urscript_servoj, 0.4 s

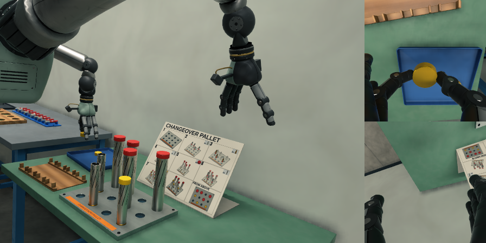R joints 143 64 -133 104 -74 10 37, 562 -424 426, 35 0 -94, 1 100 0, 126, tips 0 -75 145, 23 74 147, 0 74 147, -23 74 147. L joints 99 77 -118 117 -72 -8 44, 398 411 170, 1 1 -100, -8 100 1, 30, tips 0 24 144, 23 -84 143, 0 -23 146, -23 -83 143. Torso joints 874. Base. Camera -34 -964 524, 57 80 -18, 82 -56 12
servoj([2.5023, 1.1179, -2.3217, 1.8201, -1.2942, 0.1787, 0.6415]) # right
rq_move(0) # right
set_thumb([0.000, -0.075, 0.145]) # right
set_index([0.023, 0.074, 0.147]) # right
set_middle([0.000, 0.074, 0.147]) # right
set_ring([-0.023, 0.074, 0.147]) # right
servoj([1.7308, 1.3368, -2.0607, 2.0465, -1.2547, -0.1334, 0.7611]) # left
rq_move(195) # left
set_thumb([0.000, 0.024, 0.144]) # left
set_index([0.023, -0.084, 0.143]) # left
set_middle([0.000, -0.023, 0.146]) # left
set_ring([-0.023, -0.083, 0.143]) # left
set_torso([0.874])
set_base([0.000, 0.000, 0.0000])

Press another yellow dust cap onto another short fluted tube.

servoj([2.4999, 1.1178, -2.3218, 1.8183, -1.2921, 0.1778, 0.6406]) # right
servoj([1.8130, 1.2204, -2.0154, 2.2921, -1.3597, -0.0855, 1.1253]) # left
rq_move(225) # left
set_thumb([0.000, -0.005, 0.131]) # left
set_index([0.023, -0.082, 0.144]) # left
set_middle([0.000, 0.019, 0.123]) # left
set_ring([-0.023, -0.079, 0.145]) # left
set_base([0.000, 0.000, -0.0003])
